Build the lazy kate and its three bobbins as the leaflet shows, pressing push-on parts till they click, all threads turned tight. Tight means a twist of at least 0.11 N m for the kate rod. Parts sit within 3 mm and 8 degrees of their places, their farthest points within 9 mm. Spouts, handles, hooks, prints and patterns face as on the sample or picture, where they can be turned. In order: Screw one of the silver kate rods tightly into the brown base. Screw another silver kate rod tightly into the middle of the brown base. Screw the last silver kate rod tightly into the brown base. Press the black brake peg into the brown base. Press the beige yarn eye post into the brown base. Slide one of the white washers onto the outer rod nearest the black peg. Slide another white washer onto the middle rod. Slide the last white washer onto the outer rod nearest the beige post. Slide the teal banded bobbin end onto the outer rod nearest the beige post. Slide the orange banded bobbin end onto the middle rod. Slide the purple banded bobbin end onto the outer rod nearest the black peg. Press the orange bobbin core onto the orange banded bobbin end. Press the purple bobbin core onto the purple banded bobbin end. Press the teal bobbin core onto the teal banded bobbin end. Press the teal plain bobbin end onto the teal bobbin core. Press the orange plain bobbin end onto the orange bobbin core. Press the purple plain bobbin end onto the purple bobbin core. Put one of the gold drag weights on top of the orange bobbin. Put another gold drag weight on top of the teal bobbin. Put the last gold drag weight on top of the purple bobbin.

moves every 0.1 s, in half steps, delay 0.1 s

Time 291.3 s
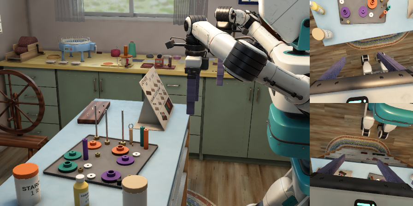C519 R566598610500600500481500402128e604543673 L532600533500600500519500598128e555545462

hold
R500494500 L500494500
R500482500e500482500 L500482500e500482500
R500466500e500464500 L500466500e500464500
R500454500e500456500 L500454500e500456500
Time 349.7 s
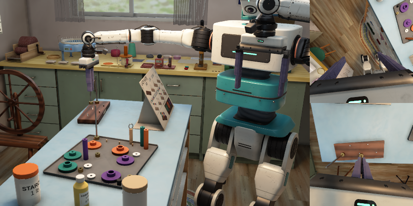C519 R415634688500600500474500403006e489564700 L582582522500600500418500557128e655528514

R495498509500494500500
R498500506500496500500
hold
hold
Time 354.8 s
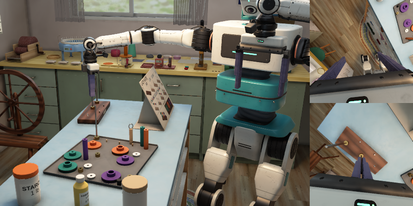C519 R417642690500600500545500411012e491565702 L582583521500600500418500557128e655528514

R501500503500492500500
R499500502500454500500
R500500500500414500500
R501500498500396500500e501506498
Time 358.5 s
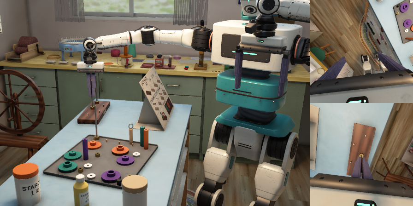C519 R417642690500600500401500512006e491565702 L582583521500600500418500557128e655528514

R502500501500608500500
R502500501500608500500
R502500501500610500500
R502500501500610500500
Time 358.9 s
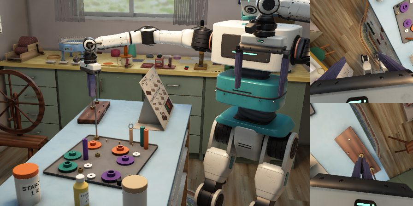C519 R417642690500600500442500581006e490566701 L582582521500600500418500557128e655528514

R502500501500610500500
R502500501500610500500
R502500501500608500500e502504501
R503500499500608500500
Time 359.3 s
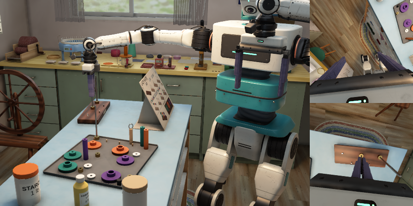C519 R417642690500600500522500598006e490565701 L582583521500600500418500557128e655528514

R503500499500610500500
R503500499500610500500
R502500501502610501500
R503500499502608501500e502504501
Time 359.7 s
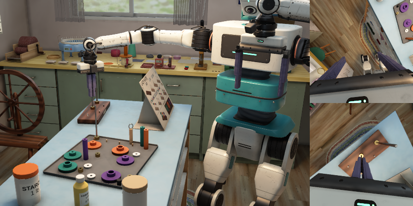C519 R417642690500600500587500549006e491565701 L582582521500600500418500557128e655528514

R503500499500608500500
R503500499501610498500
R503500499501610498500
R503498499501608498500
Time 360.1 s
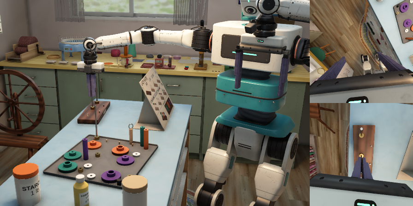C519 R417642690500600500595500469006e491565702 L582582521500600500418500557128e655528514

R503498499501608498500e500506500 Le501500498
R503498499501600498511
R502498501501562498500
R502498501501522498500
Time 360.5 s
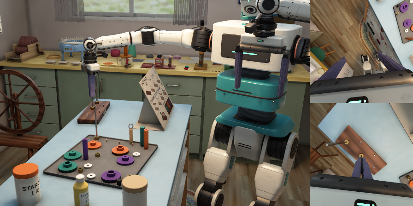C519 R417642690500600500547500412006e491566702 L582582522500600500418500557128e655528514

hold
hold
hold
R500502500500454500500
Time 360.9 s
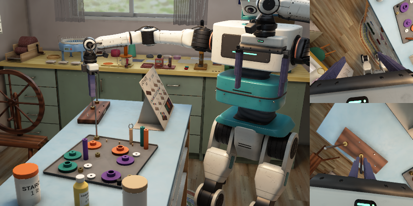C519 R417642690500600500543500410017e491566701 L582583521500600500418500557128e655528514

R500500500500406500500
R498500499500392500500
R500500500500392500500
R500500500500392500500
